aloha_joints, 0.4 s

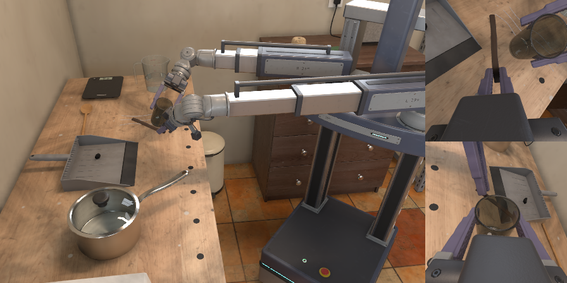R joints 60 59 59 55 -74 -110, 504 -586 121, 82 15 -55, 43 -79 44, 60. L joints -44 174 182 42 -65 -44, 560 -533 91, -13 -73 -68, -96 -9 27, 11. Torso joints 643. Camera 1253 237 757, -64 -51 -58, -62 79 0
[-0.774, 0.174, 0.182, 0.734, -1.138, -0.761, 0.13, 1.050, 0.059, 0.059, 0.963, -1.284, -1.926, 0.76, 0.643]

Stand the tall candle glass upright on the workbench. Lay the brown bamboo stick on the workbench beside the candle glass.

[-0.805, 0.168, 0.176, 0.705, -1.137, -0.959, 0.00, 1.139, 0.043, 0.043, 1.045, -1.362, -1.701, 0.66, 0.643]
